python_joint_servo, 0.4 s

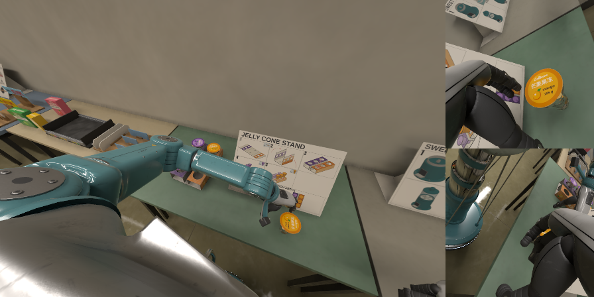R joints 27 77 -31 119 103 -76 -66, 320 -323 233, 2 -14 -99, -12 98 -14, 42, tips 15 8 118, 15 86 118, 6 44 74. L joints 58 27 -86 108 33 -58 40, 402 -5 130, 0 1 -100, -68 74 1, 93, tips 15 7 124, 21 -101 125, 4 -100 125. Torso joints 396. Base. Head 33 45. Camera 109 44 675, 59 38 -71, 54 -84 0
right.servo_j([0.469, 1.350, -0.542, 2.069, 1.789, -1.329, -1.151])
right.gripper.move(0.042)
right.move_thumb(0.015, 0.008, 0.118)
right.move_index(0.015, 0.086, 0.118)
right.move_middle(0.006, 0.044, 0.074)
left.servo_j([1.008, 0.467, -1.500, 1.880, 0.579, -1.013, 0.694])
left.gripper.move(0.093)
left.move_thumb(0.015, 0.007, 0.124)
left.move_index(0.021, -0.101, 0.125)
left.move_middle(0.004, -0.100, 0.125)
torso.move(0.396)
base.move(0.000, 0.000, 0.000)
head.move(0.568, 0.789)

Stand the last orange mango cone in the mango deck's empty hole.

right.servo_j([0.469, 1.351, -0.541, 2.069, 1.791, -1.329, -1.151])
right.move_middle(0.006, 0.044, 0.075)
left.servo_j([1.016, 0.278, -1.502, 1.717, 0.560, -1.031, 0.711])
left.gripper.move(0.092)
